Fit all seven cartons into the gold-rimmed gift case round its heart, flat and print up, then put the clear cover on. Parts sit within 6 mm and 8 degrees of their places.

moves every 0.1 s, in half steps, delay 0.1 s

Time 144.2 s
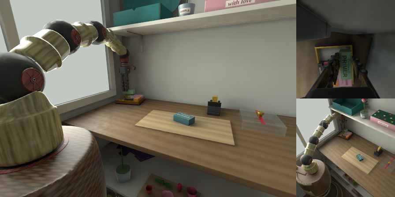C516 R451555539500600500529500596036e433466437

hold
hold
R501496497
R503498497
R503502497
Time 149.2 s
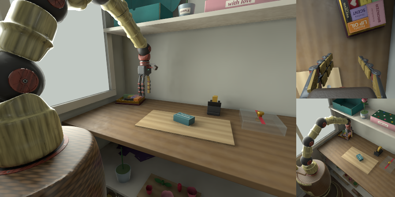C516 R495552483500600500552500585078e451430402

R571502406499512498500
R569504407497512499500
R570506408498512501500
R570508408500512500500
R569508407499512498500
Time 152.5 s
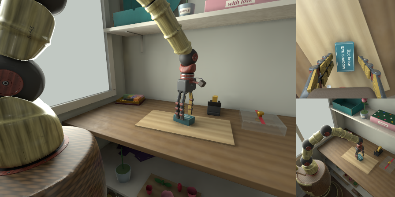C516 R543566421499600500574501567072e476430376

R497494497
hold
hold
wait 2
R497468499
R492440506500502500500
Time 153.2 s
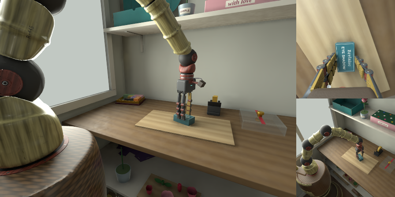C516 R543566421500600500574500567055e475429375

R471420529502508499500
R446428549500514500500
R429448570500520500500
R420470579500524500500
R417486582501526502500
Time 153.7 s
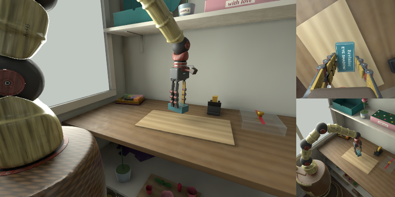C516 R532551432500600500581500559055e464422377

R417486582501526502500
R417486582501526502500
R415488583500524500500
R415490583502524499500
R415492583503524501500
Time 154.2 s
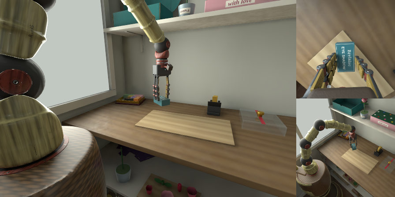C516 R512549453500600499592500540055e455422386

R415492583503526501500
R415494583501526502500
R415494583501526502500
R417498582503524501500
R417500582503524501500
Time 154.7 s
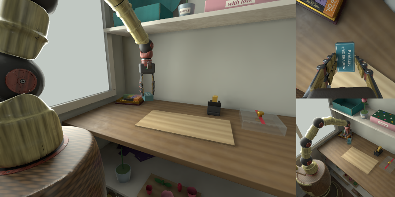C516 R491548475500600499598500518055e447425397

R416502580503524501500
R415504583501526502500
R415506583502526499500
R417508582502524499500
R417508582503524501500
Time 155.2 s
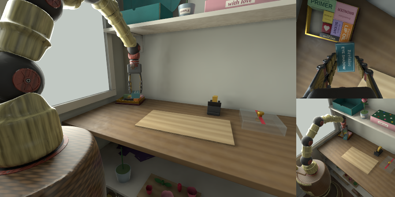C516 R470550496501600499600499496055e439432409

R417506582503524501500
R418508580501524502500
R426506574503522501500
R438506561503520501500
R456502542503514501500
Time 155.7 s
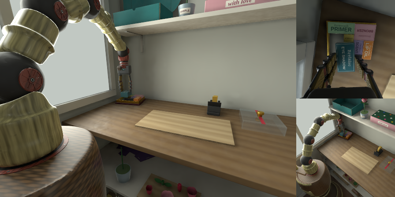C516 R451553516500600499597500476055e431443422

R472502526501508502500
R489498509501504502500
R496496502
hold
hold
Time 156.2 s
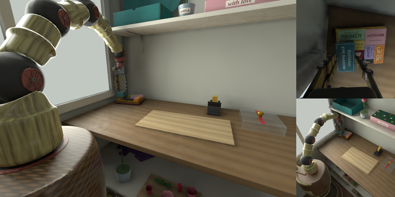C516 R445554522500600500596500471055e430446424

R501498497502500499500
hold
R501496497
hold
hold
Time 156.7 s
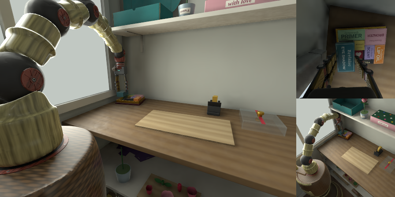C516 R445554522500600500596500471055e430446424

hold
R505496496
hold
hold
hold
R500500500498500501500
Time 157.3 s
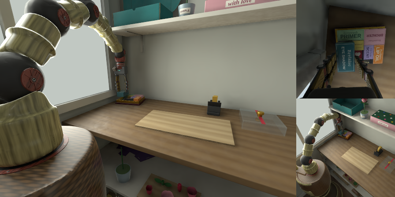C516 R446554521500600500596500471055e430445424

R500506500
R501512497
R501514497
R501512497
R503510501
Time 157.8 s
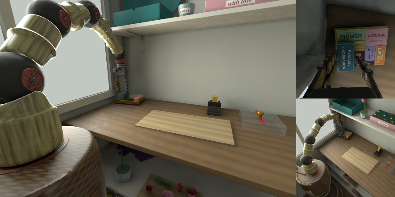C516 R446557522500600499596500471055e430448425

R503508501
R502506499
R503504497
R503504497
R503508497
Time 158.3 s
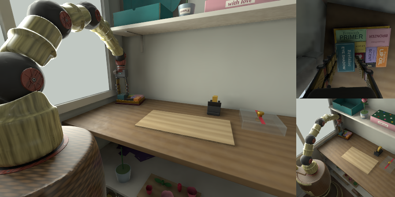C516 R447560522500600499596500471055e430449426

R501512497
R501514497
R499514498
R498512496
R498508496
